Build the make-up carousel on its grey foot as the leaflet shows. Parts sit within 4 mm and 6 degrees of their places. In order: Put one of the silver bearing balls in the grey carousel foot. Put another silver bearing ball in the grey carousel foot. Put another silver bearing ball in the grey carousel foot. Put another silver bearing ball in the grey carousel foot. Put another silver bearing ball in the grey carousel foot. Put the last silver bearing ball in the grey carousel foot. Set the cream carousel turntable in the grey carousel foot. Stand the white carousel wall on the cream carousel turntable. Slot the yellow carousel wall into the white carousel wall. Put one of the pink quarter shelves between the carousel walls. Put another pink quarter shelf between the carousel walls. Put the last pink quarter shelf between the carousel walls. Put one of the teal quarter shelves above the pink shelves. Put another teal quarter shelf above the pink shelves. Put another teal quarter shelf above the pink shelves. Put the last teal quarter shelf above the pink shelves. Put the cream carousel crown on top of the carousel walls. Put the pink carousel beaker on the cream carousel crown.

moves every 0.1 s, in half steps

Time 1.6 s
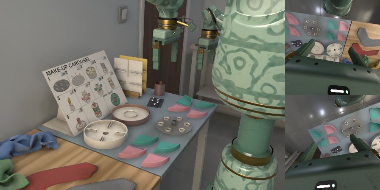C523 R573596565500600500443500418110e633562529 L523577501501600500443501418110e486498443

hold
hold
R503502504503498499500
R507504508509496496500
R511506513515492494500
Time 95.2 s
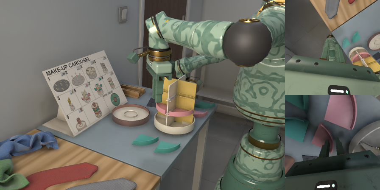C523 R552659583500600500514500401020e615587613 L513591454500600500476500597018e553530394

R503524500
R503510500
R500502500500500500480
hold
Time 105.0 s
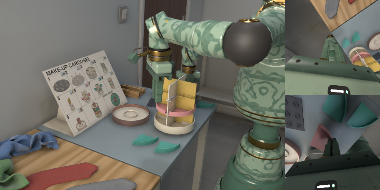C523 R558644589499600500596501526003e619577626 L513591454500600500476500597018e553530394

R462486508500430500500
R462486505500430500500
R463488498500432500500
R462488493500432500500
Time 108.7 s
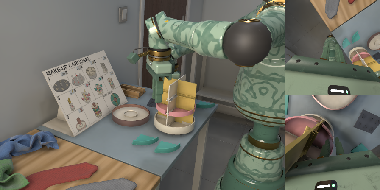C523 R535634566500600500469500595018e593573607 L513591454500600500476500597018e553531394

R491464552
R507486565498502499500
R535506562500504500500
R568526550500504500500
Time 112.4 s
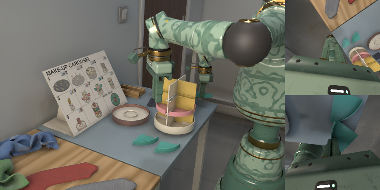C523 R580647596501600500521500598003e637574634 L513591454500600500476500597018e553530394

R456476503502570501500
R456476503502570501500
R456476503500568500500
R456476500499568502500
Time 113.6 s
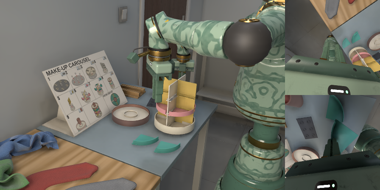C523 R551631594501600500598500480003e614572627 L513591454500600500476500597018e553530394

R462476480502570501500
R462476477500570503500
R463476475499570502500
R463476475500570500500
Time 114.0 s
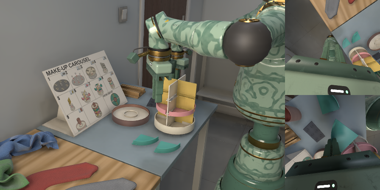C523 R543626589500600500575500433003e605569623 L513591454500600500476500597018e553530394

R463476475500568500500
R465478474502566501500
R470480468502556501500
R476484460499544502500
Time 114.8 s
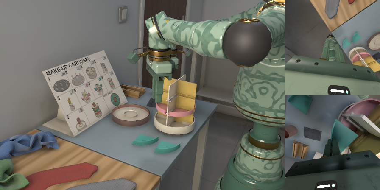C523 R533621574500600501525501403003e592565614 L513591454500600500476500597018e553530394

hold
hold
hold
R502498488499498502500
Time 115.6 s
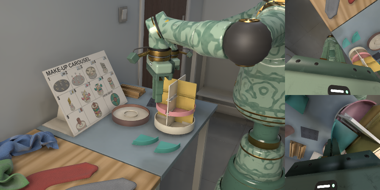C523 R534621569499600499526500403003e592565613 L513591454500600500476500597018e553530394

R505502484
R504502485
R504500488
R502498491
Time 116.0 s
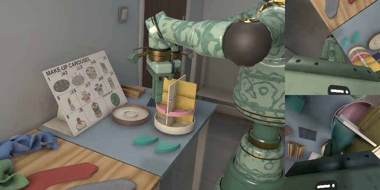C523 R535621566499600500526500403003e591566612 L513591454500600500476500597018e553530394

R501498496
hold
hold
R500498500500500500514
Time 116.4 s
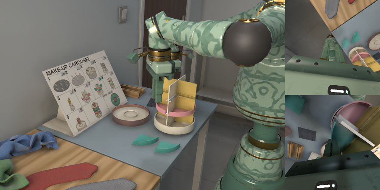C523 R535621566499600500526500403003e591566612 L513591454500600500476500597018e553530394

hold
hold
R503500500
R502488501
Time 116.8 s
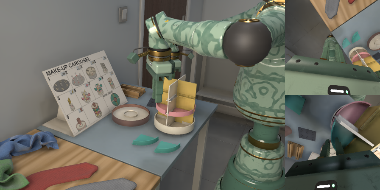C523 R535621566499600500526500403017e591566611 L513591454500600500476500597018e553530394

R499464504
R495454522e500480516
R490464551
R496488569500490500503
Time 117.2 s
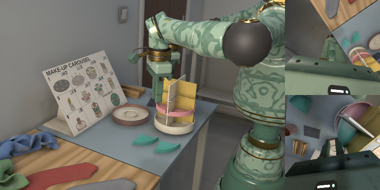C523 R534613573499600499527500404017e592562615 L513591454500600500476500597018e553530394

R511512568500472500500
R532534562500454500500
R547550559500444500500
R557560557501438498500
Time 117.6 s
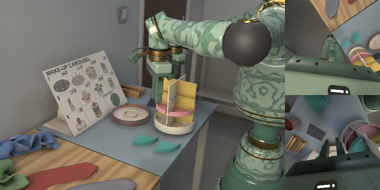C523 R541622586499600499558500419020e602566623 L513591454500600500476500597018e554530394

R560562556503436500500
R560564556502436501500
R557562557500436500500
R558562555501436498500
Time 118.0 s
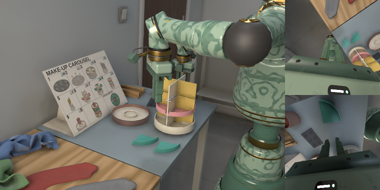C523 R554635598499600499589500455020e617572629 L513591454500600500476500597018e554530394

R558562555501436498500
R558562555500438500500
R556560555500438500500
R551554549500444500500
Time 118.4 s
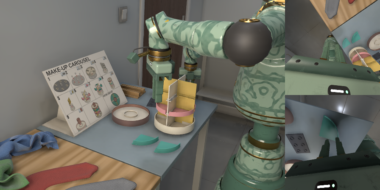C523 R566649610500600500600500499020e631575632 L513591454500600500476500597018e554530394

R539542537502456501500
R525526523502472501500
R511510509
hold
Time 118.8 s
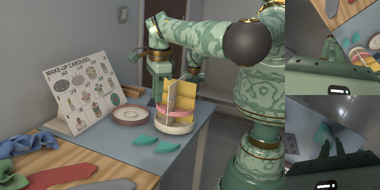C523 R570653614499600500599501516020e636575633 L513591454500600500476500597018e554530394

hold
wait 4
R500518497
R500536497500500497500
R501538498
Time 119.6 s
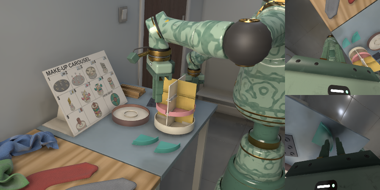C523 R570657614500600500599500516020e635577632 L513591454500600500476500597018e553530394

R500528500500502500500
R500516500
R500504497500500500479
hold
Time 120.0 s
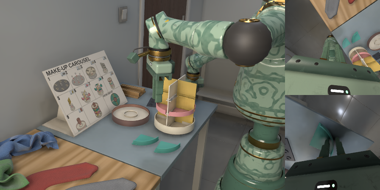C523 R570661614500600500599500515020e634578630 L513591454500600500476500597018e553530394

hold
hold
R502496501
R500474503
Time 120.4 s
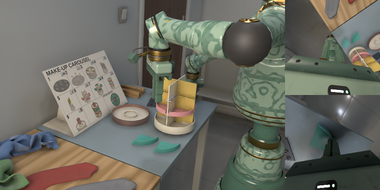C523 R570661614500600500599500516003e634578630 L513591454500600500476500597018e553530394

R501450498
R509438479
R520436460500498500500
R531438433500496500500
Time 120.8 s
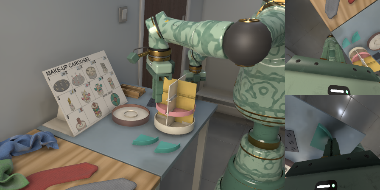C523 R572649610500600500599500516003e637574634 L513591454500600500476500597018e553530394

R541442412500494500500
R541444402500494500500
R533442396498494499500
R520442393498494499500
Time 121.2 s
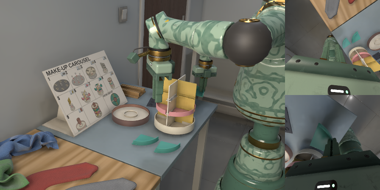C523 R580637589500600500598500520003e636573634 L513591454500600500476500597018e553530394

R507442390500494500500
R494442390500494500500
R485444392498494499500
R471454402e400502445
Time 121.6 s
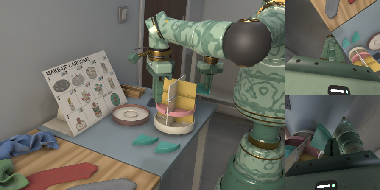C523 R580624566500600500597500524003e617574627 L513591454500600500476500597018e553530394

R462466417499496502500
R454480439499498502500
R452494464
R470500483
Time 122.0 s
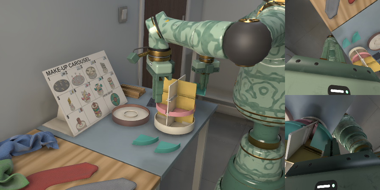C523 R570620553500600500597500526003e602574617 L513591454500600500476500597018e553530394

hold
hold
R502500501
hold
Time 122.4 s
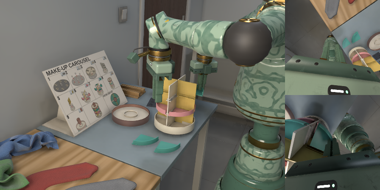C523 R569620552500600500597500526003e601574616 L513591454500600500476500597018e553530394

R490504497500502497500
R479506494500506497500
R478504492
R479502494
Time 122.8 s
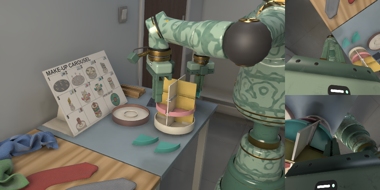C523 R565621551501600500597499523003e599574614 L513591454500600500476500597018e553530394

R483502496
R484502495
hold
hold
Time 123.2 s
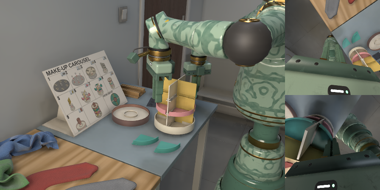C523 R562622550501600500597499523003e598574612 L513591454500600500476500597018e553530394

hold
hold
hold
hold
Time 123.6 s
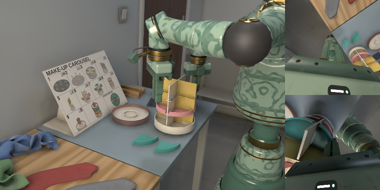C523 R562622550501600500597499523003e598574612 L513591454500600500476500597018e553530394

hold
R502502501
hold
hold
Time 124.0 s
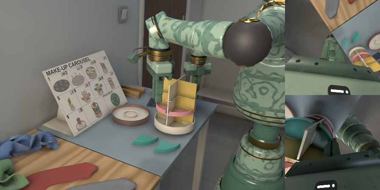C523 R562622550501600500597499523003e598574612 L513591454500600500476500597018e553530394

hold
R500500500501500498514
hold
hold
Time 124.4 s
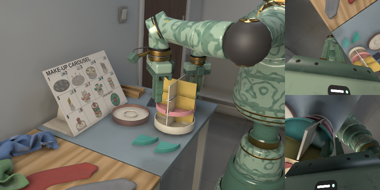C523 R562622551501600500597499523017e598574612 L513591454500600500476500597018e553530394

hold
R503496500 L503504503500500500503
R504476501 L509524515500498500500
R510456503e490474512 L514550530500496500500
R532456511 L520572545500494500500
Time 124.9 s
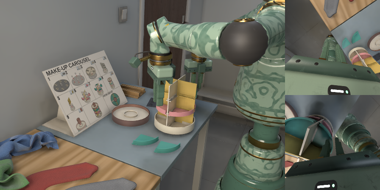C523 R563617551501600500597499523017e596571613 L515596457500600500474500597021e551531395

R556468523 L527586553500494500500
R560474544 L530592558500494500500e444508547
R551474564500500500500 L530592558500494500500
R540474587 L529592557502494501500
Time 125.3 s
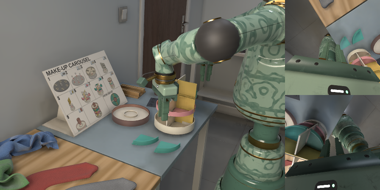C523 R574611559501600500597499523017e603566624 L520616469501600499470501595021e539533405

R533474602e589474572 L529594557502494501500
R533474609e601470569 L529594557502492501500
R533474612e604466559 L527594555500492500500
R531474610501500498500 L527592555500494500500
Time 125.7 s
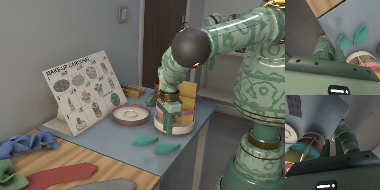C523 R582605581501600499597500523017e624559639 L527636482501600500465501594021e529542421

R531474610 L526588554502494501500
R533472609501500498500 L520572545
R533472609 L515552533502496501500
R531474608501500498500 L509526518
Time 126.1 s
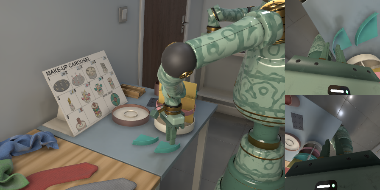C523 R588599605501600499597499523017e647549645 L531652491501600500462500592021e525553434

R531474608
R530472606 L500500500
R531474602501500498500
R526478583
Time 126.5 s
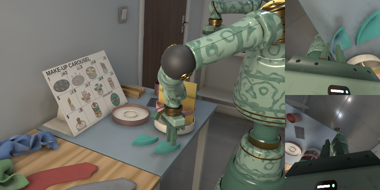C523 R595593628501600499597499523017e664538645 L532653492501600500462500592021e525554434

R517484558
R509492530
hold
hold
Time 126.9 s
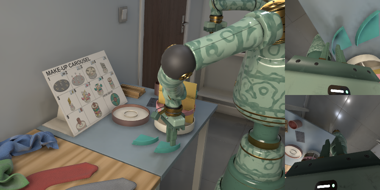C523 R597591636501600500597499523017e668535644 L532653492501600500462500592021e525554434

R500500500
L500502500
L500520500499500502500
L500538500
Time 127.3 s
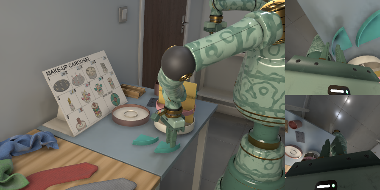C523 R597591636501600500597499523017e668535645 L532656492500600500462500592021e526555435

L498540499
L498530499500498500500
L501516498
L501504498502500501479
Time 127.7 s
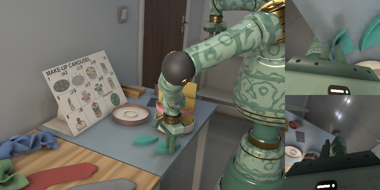C523 R597591636501600500597499523017e668535645 L532662492500600500461500592021e526559437

L500500500
hold
hold
L500496500
L500474500
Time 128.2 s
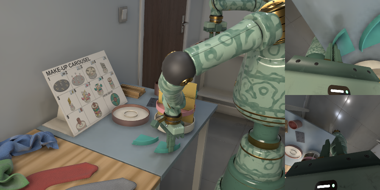C523 R597591636501600500597499523017e668535645 L531662492500600500461500592004e526559437

L503450500
L520432501498502499500e491460485
L540424502498504499500e493460487
L560418505498508499500e493462489
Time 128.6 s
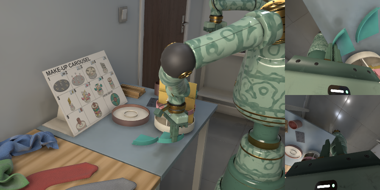C523 R597591636501600500597499523017e668535645 L535648492500600500462500593004e525552433

L574412514498510499500e489466504
L566408536498512499500e479464535
L549410558498512499500
L528424574498512499500
